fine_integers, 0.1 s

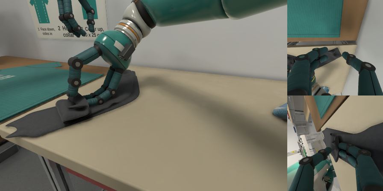R 372 242 833, -70 31 -65, 60 -26 -76, 18, tips 0 -18 145, 12 17 146, -12 17 146. L 571 389 949, 19 -15 -97, 98 -1 19, 36, tips 0 27 146, 12 -26 146, -12 -26 146. Base. Head 22 26. Camera 182 34 952, 84 33 -43, 37 -93 0
37204,24239,83291,-19687,-12864,5899,1779,0,-1780,14547,1152,1706,14612,-1151,1711,14622,57106,38909,94889,20729,20255,466,3605,0,2694,14563,1152,-2622,14643,-1151,-2620,14616,0,0,0,3807,4487

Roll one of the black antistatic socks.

37210,24233,83277,-19690,-12862,5899,3804,0,-2724,14549,1151,2735,14658,-1151,2745,14691,57109,38911,94885,20728,20256,466,3665,0,2797,14527,1152,-2655,14670,-1152,-2631,14610,1,0,0,3797,4485
